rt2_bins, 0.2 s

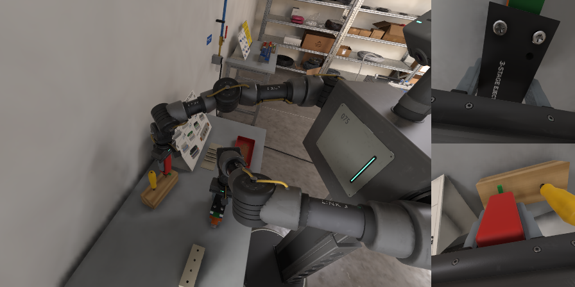R 683 -220 163, 2 1 -100, 50 87 2, 42. L 424 -90 83, 0 0 -100, 95 -32 0, 56. Base. Camera 558 360 862, -11 -72 -68, -99 5 11

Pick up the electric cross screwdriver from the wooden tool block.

0 128 128 128 128 128 128 181 128 128 124 128 128 128 149 128 128 128
